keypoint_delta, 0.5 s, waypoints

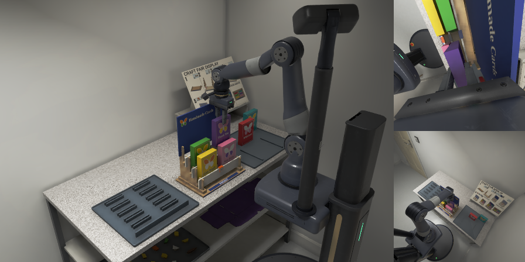R 95 739 1512, 0 100 0, -70 0 72, 27. Base. Camera 1821, -1 46 89, 100 2 0

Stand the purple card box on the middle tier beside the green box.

R499558505481501518517501480 B500500500
